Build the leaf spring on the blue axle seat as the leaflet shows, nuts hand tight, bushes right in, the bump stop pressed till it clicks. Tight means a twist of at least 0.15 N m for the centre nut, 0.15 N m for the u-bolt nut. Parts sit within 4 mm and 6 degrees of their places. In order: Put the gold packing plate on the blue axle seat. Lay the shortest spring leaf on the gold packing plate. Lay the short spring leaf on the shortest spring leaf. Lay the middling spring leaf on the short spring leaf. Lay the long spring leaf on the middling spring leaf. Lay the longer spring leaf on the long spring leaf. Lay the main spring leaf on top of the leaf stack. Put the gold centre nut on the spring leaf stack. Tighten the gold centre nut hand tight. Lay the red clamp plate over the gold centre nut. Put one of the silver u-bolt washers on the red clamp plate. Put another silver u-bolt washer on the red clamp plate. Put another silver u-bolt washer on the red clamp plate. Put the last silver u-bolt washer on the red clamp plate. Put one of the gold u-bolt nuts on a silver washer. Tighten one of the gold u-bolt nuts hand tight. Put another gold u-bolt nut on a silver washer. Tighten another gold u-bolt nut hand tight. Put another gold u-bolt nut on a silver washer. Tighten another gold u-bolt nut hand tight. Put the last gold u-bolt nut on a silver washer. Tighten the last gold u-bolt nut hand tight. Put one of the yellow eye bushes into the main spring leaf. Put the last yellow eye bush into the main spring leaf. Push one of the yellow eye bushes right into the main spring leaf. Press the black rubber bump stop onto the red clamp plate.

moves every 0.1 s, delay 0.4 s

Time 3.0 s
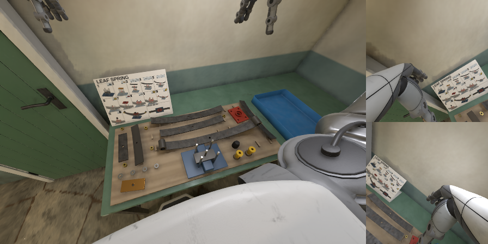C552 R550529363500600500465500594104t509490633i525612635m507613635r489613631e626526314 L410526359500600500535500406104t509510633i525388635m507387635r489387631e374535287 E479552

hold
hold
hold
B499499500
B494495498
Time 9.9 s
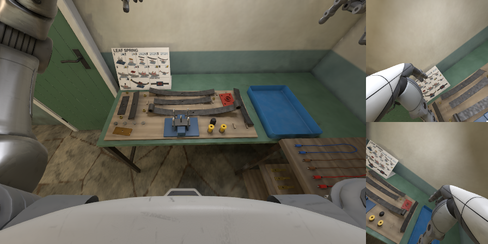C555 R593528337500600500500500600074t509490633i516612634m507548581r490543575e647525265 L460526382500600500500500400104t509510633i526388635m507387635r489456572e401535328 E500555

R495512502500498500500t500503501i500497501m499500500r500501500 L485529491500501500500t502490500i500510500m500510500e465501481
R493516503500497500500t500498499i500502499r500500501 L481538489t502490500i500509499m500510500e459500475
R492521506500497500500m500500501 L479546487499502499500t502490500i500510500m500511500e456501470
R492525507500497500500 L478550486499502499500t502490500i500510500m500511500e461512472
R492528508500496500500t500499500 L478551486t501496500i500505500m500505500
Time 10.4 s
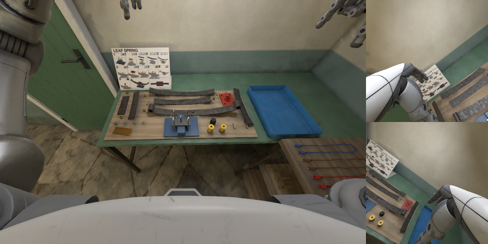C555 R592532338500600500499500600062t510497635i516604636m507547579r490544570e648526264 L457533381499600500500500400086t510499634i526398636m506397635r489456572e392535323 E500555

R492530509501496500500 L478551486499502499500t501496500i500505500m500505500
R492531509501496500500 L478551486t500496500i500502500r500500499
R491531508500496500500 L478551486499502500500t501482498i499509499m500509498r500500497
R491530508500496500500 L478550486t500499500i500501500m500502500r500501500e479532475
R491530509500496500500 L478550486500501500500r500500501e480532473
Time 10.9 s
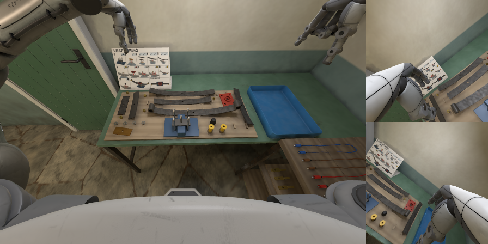C555 R589546343500600500492500600066t509493634i516604637m507547580r490543572e649532265 L447559374500600499497499400062t512488634i526410635m506409635r489456572e373543310 E500555

R492531509501496500500 L478551486500501500500
R491531509501496500500 L479551486499502500500i500499500
R491530508501496500500 L479551486
R492530509500496500500 L479551486499502500500
R492531509500496500500 L478551486
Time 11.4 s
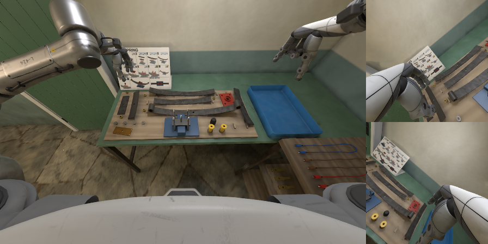C555 R584562348500600499485501599066t509493634i516604637m507547580r490543572e649540268 L436586368500600499494499400055t513484634i526413636m506413635r489456571e361557295 E500555

R492531509500496500500 L479551486500501500500
R492531509501496500500 L479551486500501500500
R492530509501496500500 L479550487500502500500
R491531509500495500500 L479551486
R492530509500496500500 L479551486500501500500e496515477
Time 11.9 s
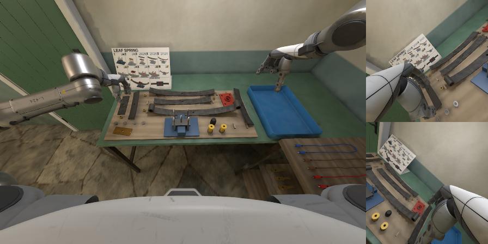C555 R580579354500600499477501597066t509493634i516604637m507547580r490543572e648549273 L425613361500600497491497400056t513485634i525413635m506413635r489456572e354568279 E500555

R492529508501496500500 L479551486500501500500
R493526507501497500500 L479550487500502500500
R494522506501497500500 L481547487
R496518505500498500500 L482542488500501499500
R496514503500498500500 L486532491500501500500
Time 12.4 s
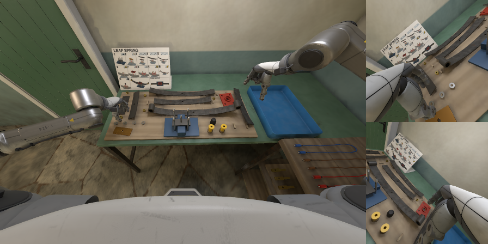C555 R576595359500600499470501595066t509493634i516604637m507547580r490543572e646560277 L414640355499600497488497401056t513485634i525413635m506413635r489456572e351576266 E500555

R498509502 L491522493
R499505500 L496510496
R500501499
hold
hold
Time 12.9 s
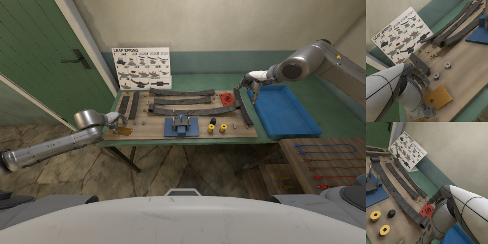C555 R574604362501600500466501594066t509493634i516604637m507547580r490543572e645565279 L406660350500600496486496401056t513485634i525413635m506413635r489456572e351584258 E500555

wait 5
R500498498
L500498499
hold
hold
L501500498
L500505497
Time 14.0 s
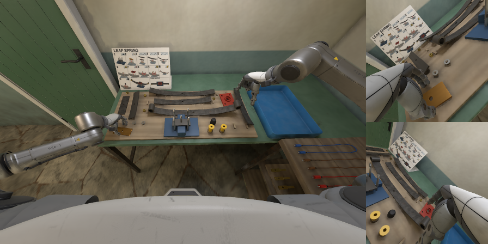C555 R574605362500600500466500594066t509493634i516604637m507547580r490543572e644565279 L405660349499600496486496401056t513485634i525413635m506413635r489456572e351584257 E500555

L499509496501500500500
L499511497
L500510498
L500507499
hold
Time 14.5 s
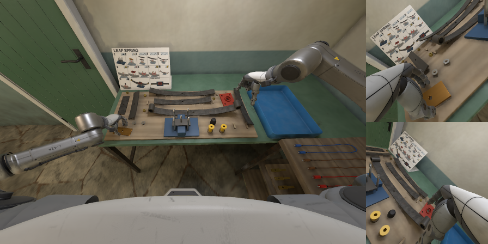C555 R574605362500600500466500594066t509493634i516604637m507547580r490543572e644565279 L405662349499600497486497401056t513485634i525413635m506413635r489456572e351585256 E500555

L500500499
Lm500498500
R500499499 Lt501496500i500504500m500503500
Lt501495500i500505500m500504500
Lt501495500i500505500m500504500
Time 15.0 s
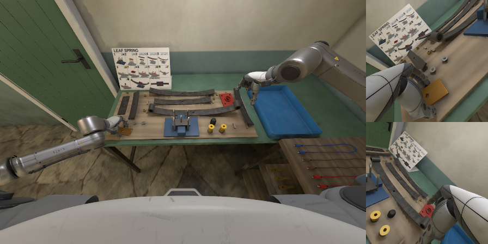C555 R574605362500600500466500594066t509493634i516604637m507547580r490543572e644565279 L405665349499600497486497401056t513485634i525412635m507414635r489456572e352588256 E500555

Lt501496500i500505500m500499500
Lt501496500i500505500m500499500
Li500501500
Lt501487498i499507499m500508499r500500498
Lt502472493i498516497m500515496r500500497
Lt504461486i498523495m500521494r500500497
Lt503463487r500500497
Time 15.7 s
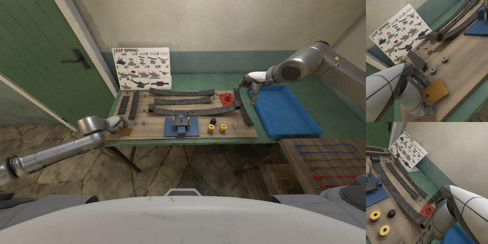C555 R574604362500600500466500594066t509493634i516604637m507547580r490543572e645565279 L405665349500600497486497401047t514479634i526416636m507415635r489456571e352588256 E500555

Lt503466487i499519495m499517495r500500497
L500499498t503466486m499518494r500500497
L500492498t504465486r500500497
L500483499t504465486r500499497
L502473500500500500500t504465485r500499497
L512469500t504465485r500499497
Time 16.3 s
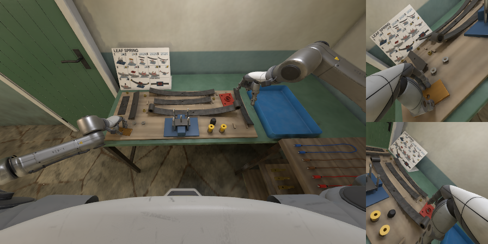C555 R574605362500600500466500594066t509493634i516604637m507547580r490543572e644565279 L405664349500600498486498401032t515472633i525425634m507421634r489456566e352587256 E500555

L528472501500499500500t504465485
L541475503500498500500t504465485r500499498e510510524
L546477504500497500500t503465485e514516529
L547476504t503465485r500499499e517518531
L547477503500498500500t503465485e520520533
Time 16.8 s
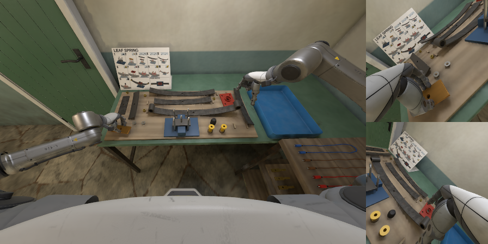C555 R574604362501600500466500594066t509493634i516604636m507547580r490543572e645565279 L409654349500600497486497401032t515471633i526424635m507421635r489455562e351583258 E500555

L547477503500498500500t503465485e524519536
L547477503500498500500t503465485e527518538
L547477503500498500500t503465485e530515540
L547478503500498500500t503465485e533514541
L546477503500498500500t503465485e536512541
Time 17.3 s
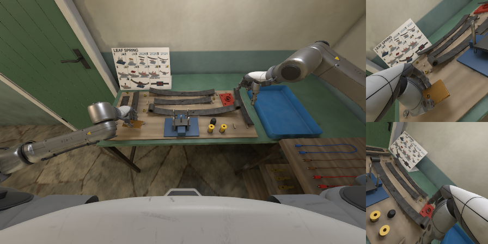C555 R574604362501600500466500594066t509493634i516604636m507547580r490543572e645565279 L432643351500600497491497400032t515471633i526424635m507421635r489454560e360592274 E500555

L546477503500498500500t503465485e539509540
L547477503500498500500t503465485e542506540
L547479503500498500500t503465485e543505538
L548482503500498500500t503465485e546504536
L548488503500498500500t503465485e548504532
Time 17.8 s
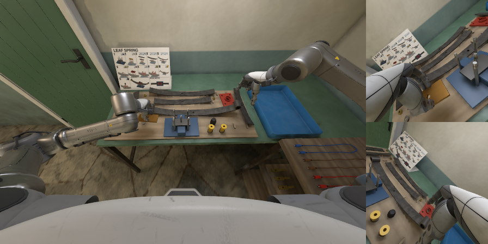C555 R574604362501600500466500594066t509493634i516604636m507547580r490543572e644565279 L456632353500600498495498400032t515471633i526424635m507421635r489454560e377599294 E500555

L548494503500498500500t503465485e549504527
L546499503500498500500t503465485e546504521
L540501502501498499500t504465485e539503515
L530501501t504465485
L517500500500499499500t504465485
